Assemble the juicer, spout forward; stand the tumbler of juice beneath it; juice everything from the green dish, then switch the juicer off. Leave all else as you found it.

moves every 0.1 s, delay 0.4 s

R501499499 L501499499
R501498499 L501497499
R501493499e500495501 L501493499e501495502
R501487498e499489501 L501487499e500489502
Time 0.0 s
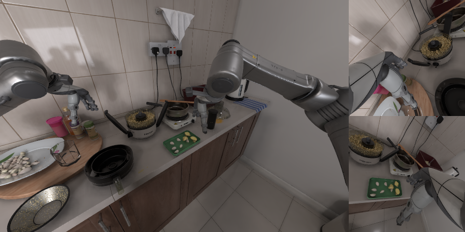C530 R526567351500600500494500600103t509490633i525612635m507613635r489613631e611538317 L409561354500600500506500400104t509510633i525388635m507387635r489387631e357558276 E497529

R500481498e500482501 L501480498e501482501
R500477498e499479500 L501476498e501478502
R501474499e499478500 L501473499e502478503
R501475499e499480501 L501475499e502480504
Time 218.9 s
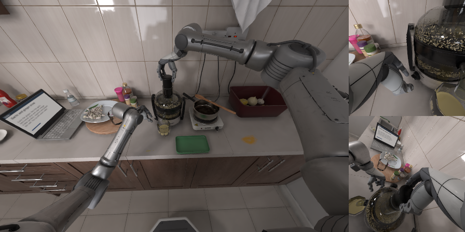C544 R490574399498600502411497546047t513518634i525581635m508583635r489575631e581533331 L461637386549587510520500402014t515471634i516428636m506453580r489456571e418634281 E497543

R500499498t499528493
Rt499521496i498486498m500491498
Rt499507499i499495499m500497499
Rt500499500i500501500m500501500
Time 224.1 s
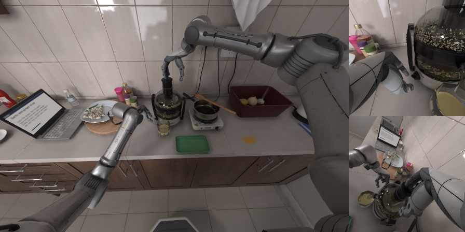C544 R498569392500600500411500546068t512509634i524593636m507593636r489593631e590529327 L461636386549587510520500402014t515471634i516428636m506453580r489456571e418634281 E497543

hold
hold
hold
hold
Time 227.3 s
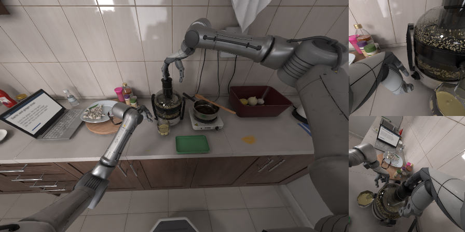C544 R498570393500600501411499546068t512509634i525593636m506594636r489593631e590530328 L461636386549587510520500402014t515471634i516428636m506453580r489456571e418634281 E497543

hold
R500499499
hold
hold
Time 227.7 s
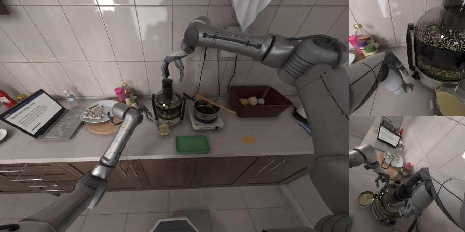C544 R498569392500600501411500546068t512509634i525593636m507593635r489593631e590529328 L461636386549587510520500402014t515471634i516428636m506453580r489456571e418634281 E497543

hold
hold
hold
hold
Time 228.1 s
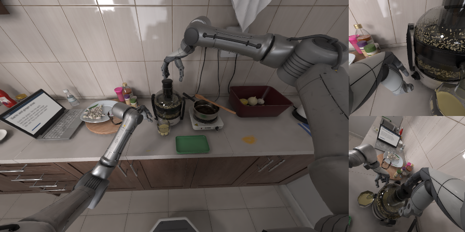C544 R498569392500600500411500546068t512509634i525593636m507593635r489593631e590529328 L461636386549587510520500402014t515471634i516428636m506453580r489456571e418634281 E497543

hold
hold
hold
R501503498
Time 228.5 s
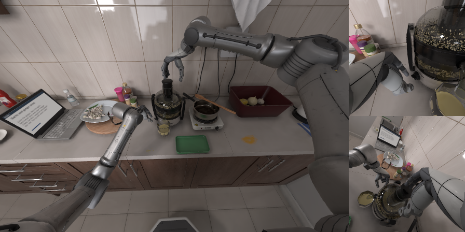C544 R498569392500600501411500546068t512509634i525593636m507593635r489593631e590529328 L461636386549587510520500402014t515471634i516428636m506453580r489456571e418634281 E497543

R501507498
R501510499499500500500
R501509499
R501507499
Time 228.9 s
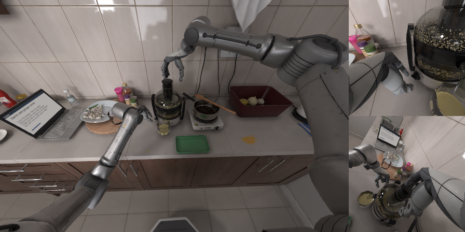C544 R498569392500600501411500546068t512509634i525593636m507593635r489593631e590529328 L461636386549587510520500402014t515471634i516428636m506453580r489456571e418634281 E497543

R501504498
hold
hold
R500502499
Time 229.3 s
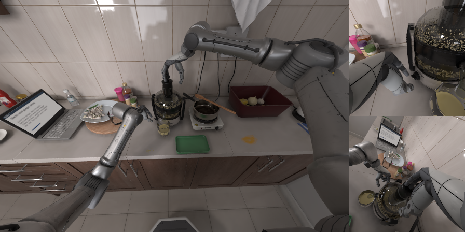C544 R498573392500600500411500546068t512509634i525593636m507593635r489593631e590531328 L461636386549587510520500402014t515471634i516428636m506453580r489456571e418634281 E497543

Rm500500501
hold
Ri499500499
R501501499
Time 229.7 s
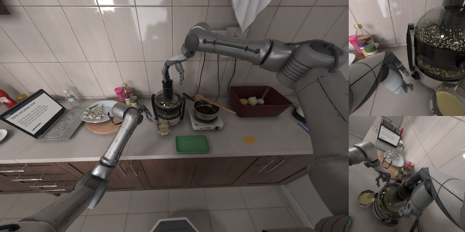C544 R498573393499600500411499546067t512509634i525593636m506593635r489593631e591532328 L461636386549587510520500402014t515471634i516428636m506453580r489456571e418634281 E497543

hold
Rm500501501
R500502499
hold
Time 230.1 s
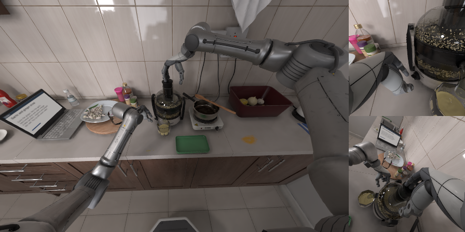C544 R498573392499600500411499546067t512509634i525592635m506592635r489593631e591532328 L461636386549587510520500402014t515471634i516428636m506453580r489456571e418634281 E497543

Rm500501501
Ri501500501m500501502
hold
hold
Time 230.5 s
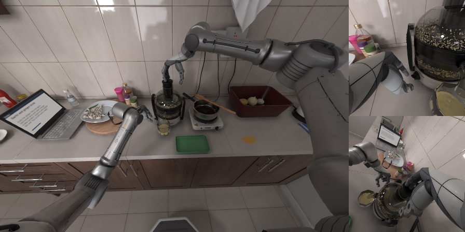C544 R498573393499600500411499546067t512509634i524593635m506592635r489593631e591532328 L461636386549587510520500402014t515471634i516428636m506453580r489456571e418634281 E497543

R500499499
R499495499
R499494499
Rm500500499
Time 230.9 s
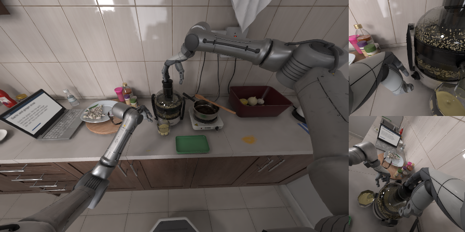C544 R498573393499600500411499546067t512509634i525593636m506592636r489593631e591532328 L461636386549587510520500402014t515471634i516428636m506453580r489456571e418634281 E497543

R500498498
hold
Rm500500499
hold
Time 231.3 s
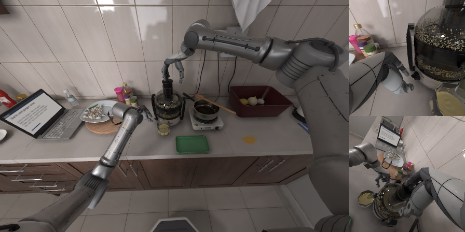C544 R498572392500600500411500546068t512509634i525593636m506593637r489593631e590531328 L461636386549587510520500402014t515471634i516428636m506453580r489456571e418634281 E497543

hold
hold
hold
hold
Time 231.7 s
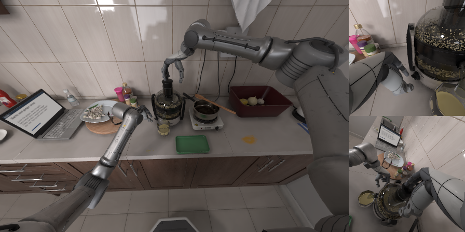C544 R498571392500600500411500546067t512509634i525593636m506593635r489593631e590531328 L461636386549587510520500402014t515471634i516428636m506453580r489456571e418634281 E497543

hold
hold
hold
hold
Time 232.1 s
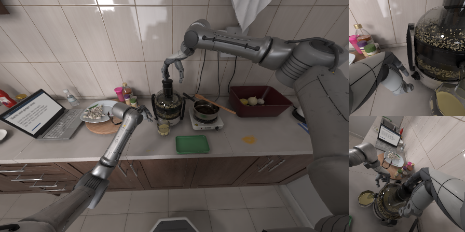C544 R498571392500600500411500546068t512509634i525593636m506593635r489593631e590531328 L461636386549587510520500402014t515471634i516428636m506453580r489456571e418634281 E497543

hold
R501501499
R501504499501500500500
R501505498
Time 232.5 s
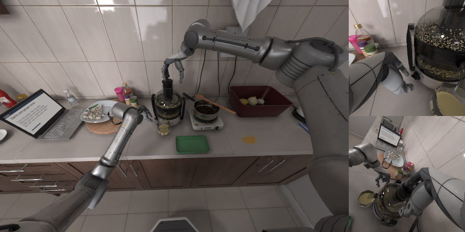C544 R498571392500600500411500546068t512509634i525593636m506593635r489593631e590531328 L461636386549587510520500402014t515471634i516428636m506453580r489456571e418634281 E497543

R501503498
R500502498
R500502499
hold
